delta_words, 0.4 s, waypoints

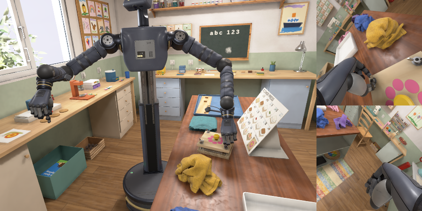R -502 334 805, -1 100 0, 6 0 -100, 0, tips 21 44 80, 17 48 125, 6 43 74, -10 40 66, -22 39 60. L 327 556 898, 12 99 -4, 32 0 95, 6, tips 15 -32 125, 15 -62 125, 6 -43 74, -10 -40 66, -21 -39 60. Base. Camera 629, -2 34 94, 100 5 0

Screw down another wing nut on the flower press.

R right 0 ccw 1t500500500i500500500m500500500r500499501l500500500 L up 1 tipnear 1 cw 23 tipright 2 close 1t500501500i500500500m500500501r500500501l501500500 B500500500
